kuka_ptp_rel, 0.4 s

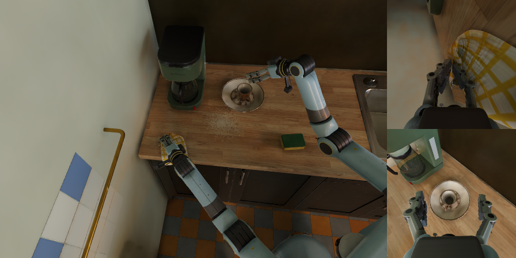R joints 79 3 63 5 -87 -4, 797 -256 216, 76 4 -65, 6 -100 0, 104. L joints 66 0 39 11 -32 -101, 888 218 19, 92 -10 -37, -37 4 -93, 3. Torso joints 335. Camera 311 402 1034, 45 -27 -85, -60 -79 -6

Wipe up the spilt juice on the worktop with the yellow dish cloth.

R: PTP_REL {A1 -0.03, A2 0.10, A3 0.03, A4 0.08, A5 0.00, A6 -0.01}
L: PTP_REL {A1 -4.38, A2 -3.15, A3 8.54, A4 -6.27, A5 -3.82, A6 4.82}
L: GRIP(0.0)
